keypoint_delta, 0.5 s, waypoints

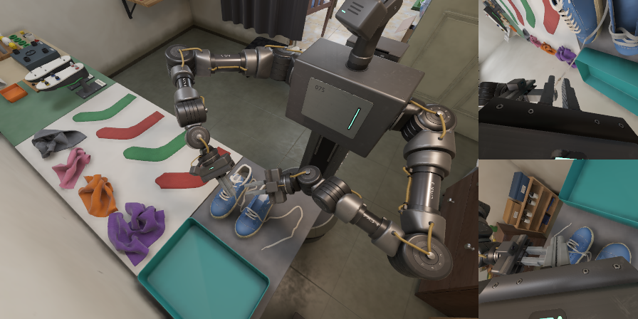R -54 665 324, 48 66 -59, -85 51 -13, 1. L 4 695 349, -92 39 8, 14 51 -85, 16. Base. Camera 920, -4 83 56, 100 4 0

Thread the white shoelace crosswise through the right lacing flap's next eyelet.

R500500500496502500504497501 L500500500501500501501500501 B500500500
